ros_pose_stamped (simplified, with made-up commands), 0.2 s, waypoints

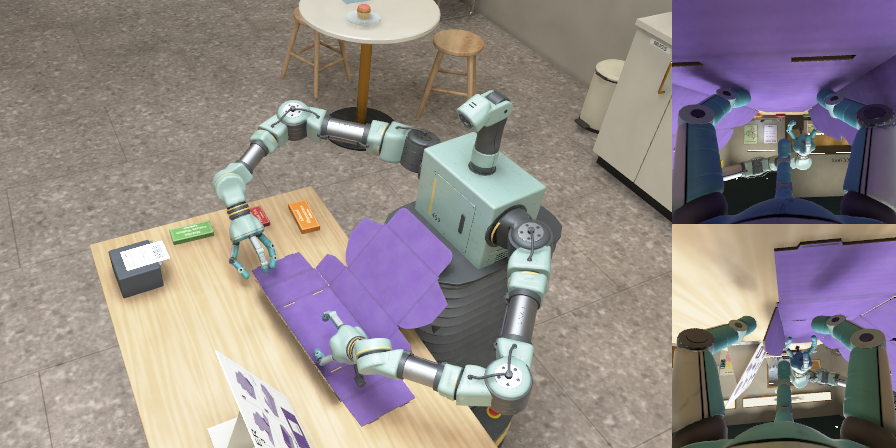R 539 -216 862, -1 72 -70, -83 38 41, 70, tips 0 -43 146, 37 22 146, -37 22 145. L 480 55 835, -4 -79 -61, 89 26 -39, 82, tips 0 50 147, 43 -25 147, -42 -24 146. Base. Camera 1046 907 2127, -41 -62 -67, -85 52 4
right_pose: {position: {x: 0.5389, y: -0.2164, z: 0.8622}, orientation: {x: -0.435, y: 0.812, z: 0.346, w: 0.177}}
right_gripper: {position: 0.0700}
right_thumb: {thumb_x: 0.0000, thumb_y: -0.0432, thumb_z: 0.1455}
right_index: {index_x: 0.0373, index_y: 0.0215, index_z: 0.1455}
right_middle: {middle_x: -0.0370, middle_y: 0.0216, middle_z: 0.1453}
left_pose: {position: {x: 0.4800, y: 0.0547, z: 0.8354}, orientation: {x: 0.472, y: 0.763, z: -0.386, w: 0.212}}
left_gripper: {position: 0.0824}
left_thumb: {thumb_x: 0.0000, thumb_y: 0.0496, thumb_z: 0.1465}
left_index: {index_x: 0.0431, index_y: -0.0252, index_z: 0.1466}
left_middle: {middle_x: -0.0417, middle_y: -0.0238, middle_z: 0.1462}
base: {forward: 0.0000, left: 0.0000, turn_left: 0.000}

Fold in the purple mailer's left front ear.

right_pose: {position: {x: 0.5480, y: -0.2046, z: 0.8605}, orientation: {x: -0.464, y: 0.800, z: 0.331, w: 0.187}}
right_gripper: {position: 0.0701}
right_thumb: {thumb_x: 0.0000, thumb_y: -0.0436, thumb_z: 0.1455}
right_index: {index_x: 0.0376, index_y: 0.0217, index_z: 0.1455}
right_middle: {middle_x: -0.0369, middle_y: 0.0211, middle_z: 0.1454}
left_pose: {position: {x: 0.4787, y: 0.0550, z: 0.8246}, orientation: {x: 0.471, y: 0.765, z: -0.384, w: 0.212}}
left_gripper: {position: 0.0874}
left_thumb: {thumb_x: 0.0000, thumb_y: 0.0507, thumb_z: 0.1466}
left_index: {index_x: 0.0531, index_y: -0.0162, index_z: 0.1458}
left_middle: {middle_x: -0.0421, middle_y: -0.0239, middle_z: 0.1462}
base: {forward: 0.0000, left: -0.0001, turn_left: 0.000}
